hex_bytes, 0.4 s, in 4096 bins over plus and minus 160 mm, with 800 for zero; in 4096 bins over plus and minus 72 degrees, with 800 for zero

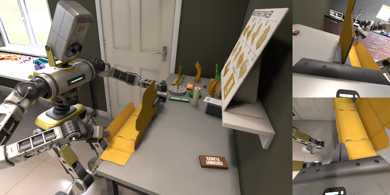R -183 536 630, 45 60 66, 89 -31 -33, 2. L 47 478 812, -34 9 -94, -94 -5 34, 2. Base. Camera 1407, 1 47 88, 100 -2 0

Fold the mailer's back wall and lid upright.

7FC8057FC800800800C7F7FF8057FC800800800FFF800800800
